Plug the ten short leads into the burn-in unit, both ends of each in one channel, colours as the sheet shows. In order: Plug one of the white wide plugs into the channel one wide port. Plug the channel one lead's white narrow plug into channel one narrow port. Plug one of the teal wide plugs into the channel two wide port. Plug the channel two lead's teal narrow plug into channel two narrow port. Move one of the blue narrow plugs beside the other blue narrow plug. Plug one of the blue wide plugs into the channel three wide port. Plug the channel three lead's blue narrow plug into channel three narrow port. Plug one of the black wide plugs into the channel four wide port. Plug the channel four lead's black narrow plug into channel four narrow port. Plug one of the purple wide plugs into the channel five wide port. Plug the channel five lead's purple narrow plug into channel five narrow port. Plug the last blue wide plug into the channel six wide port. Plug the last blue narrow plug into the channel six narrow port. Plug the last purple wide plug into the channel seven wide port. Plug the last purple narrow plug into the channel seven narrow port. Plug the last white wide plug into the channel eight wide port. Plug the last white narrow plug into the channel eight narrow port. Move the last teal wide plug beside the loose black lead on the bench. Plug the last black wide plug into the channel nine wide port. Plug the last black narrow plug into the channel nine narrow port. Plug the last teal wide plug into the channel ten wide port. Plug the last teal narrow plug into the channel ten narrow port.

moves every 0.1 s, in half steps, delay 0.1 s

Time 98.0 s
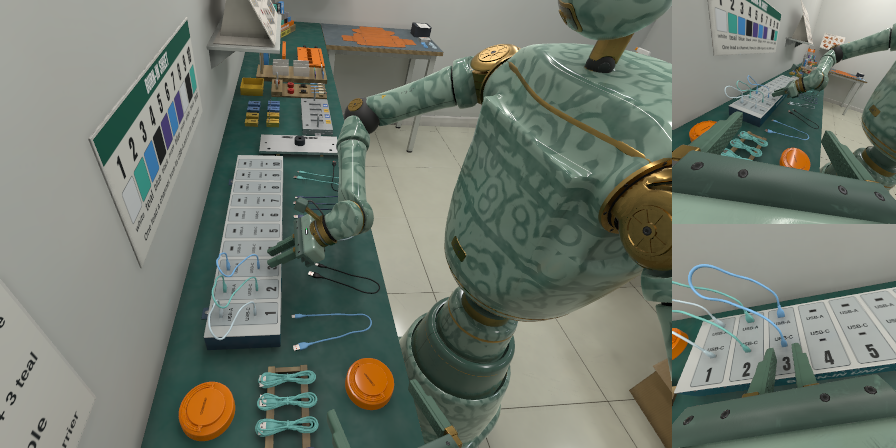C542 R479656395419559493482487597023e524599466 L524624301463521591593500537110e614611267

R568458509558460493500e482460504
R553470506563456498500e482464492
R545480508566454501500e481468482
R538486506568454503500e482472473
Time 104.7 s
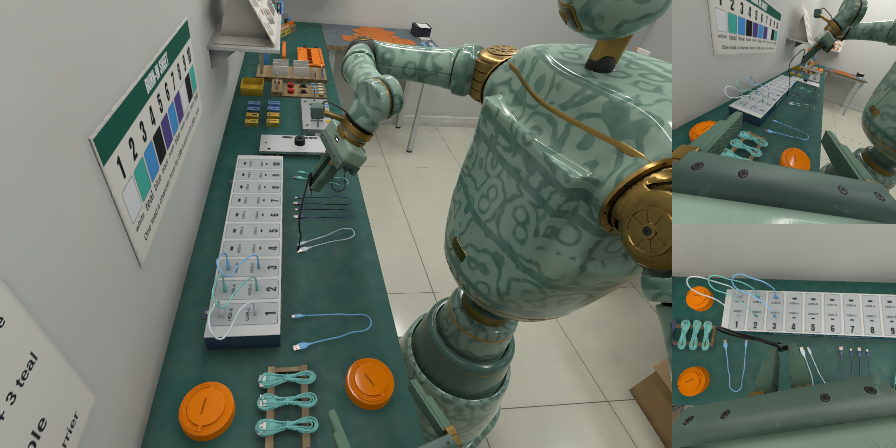C542 R497618408449586495478493597014e522572483 L524624301463521591593500537110e614611267

R507606511489526505500
R495620503493512506500
R477620499497504507500e520570498
R452606497e515550493
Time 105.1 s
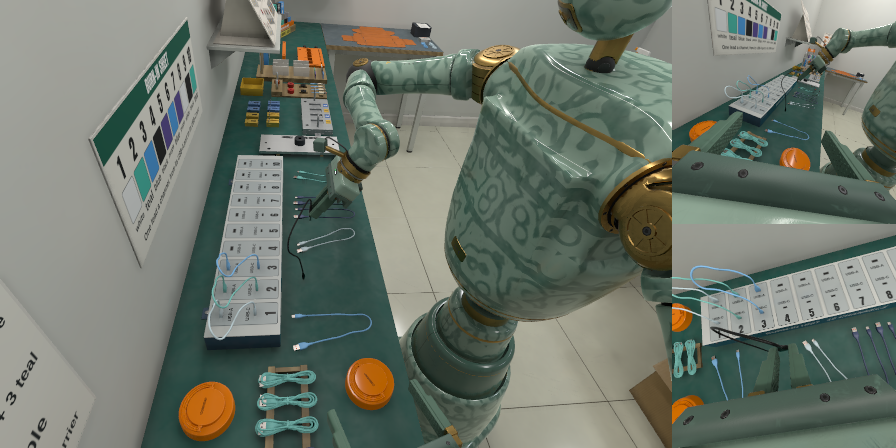C542 R496641410445583497491497600014e525587482 L524624301463521591593500538110e614611267

R427590496499498504500e508534488
R403564495e498516482
R384536496498498500500e488500474
R376512495500498498500e480490466
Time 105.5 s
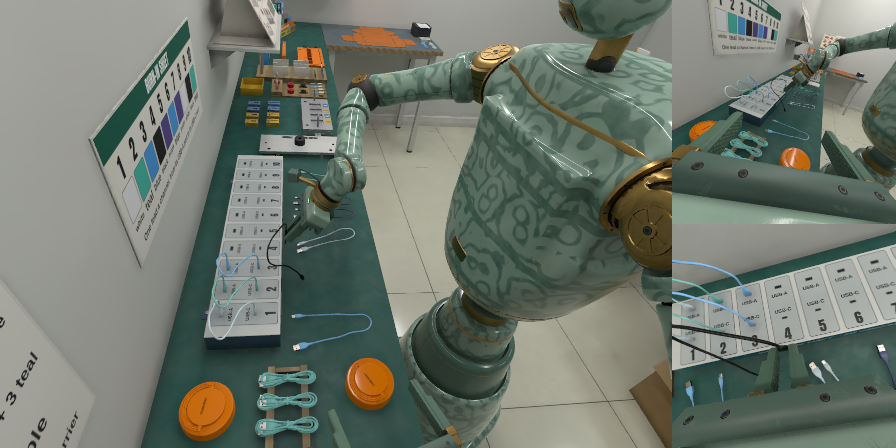C542 R477656409444583497491497600014e525591478 L524624301463521591593500538110e614611267

R378502495499498496500e478488458
R390502494e479492453
R409508496e485498452
R438512496500500500500
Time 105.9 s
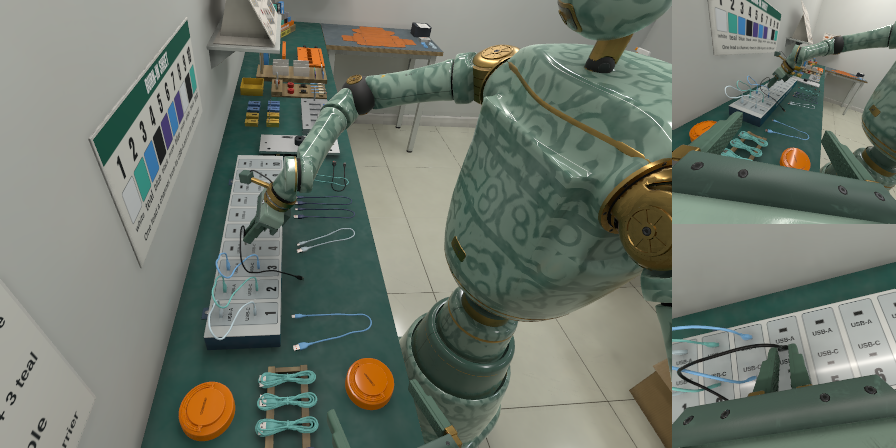C542 R457658409447584497490497599014e521590471 L524624301463521591593500538110e614611267

R465510498
R485508499
hold
hold
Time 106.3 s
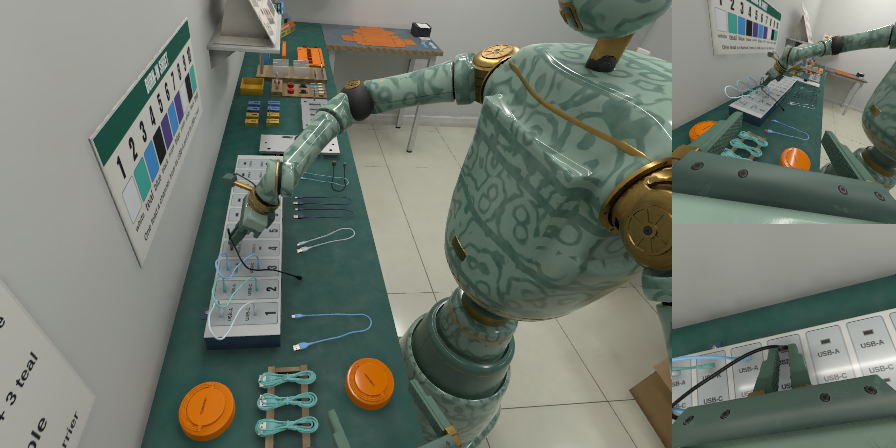C542 R450661409447585497490497600014e520591465 L524624301463521591593500537110e614611267

hold
hold
R500498500
hold
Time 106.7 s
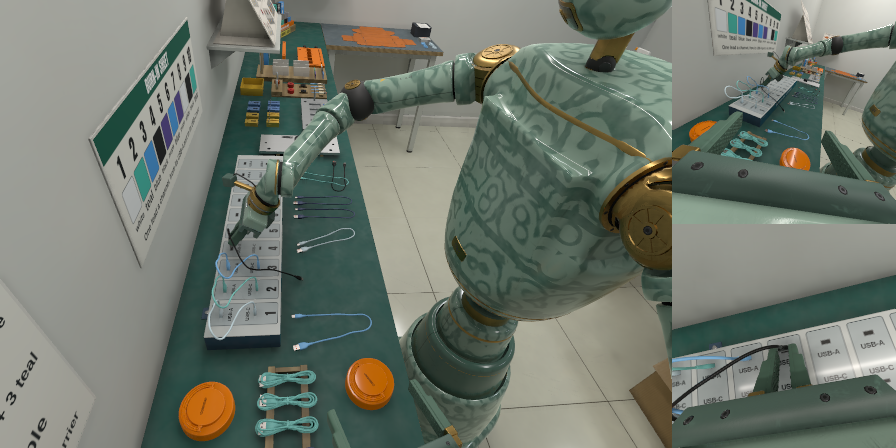C542 R450660409447585497490497599014e520591465 L524624301463521591593500537110e614611267

R500498500
R500498498
hold
R500498500
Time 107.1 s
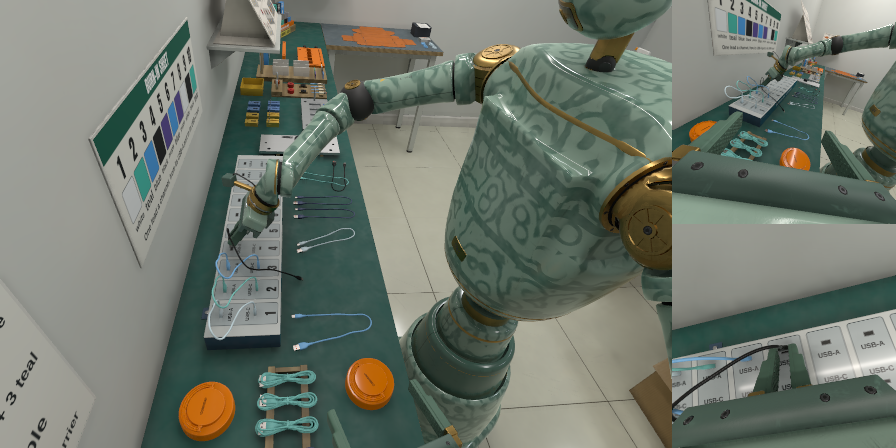C542 R450660408447585497490497599014e520591465 L524624301463521591593500537110e614611267

hold
hold
hold
hold
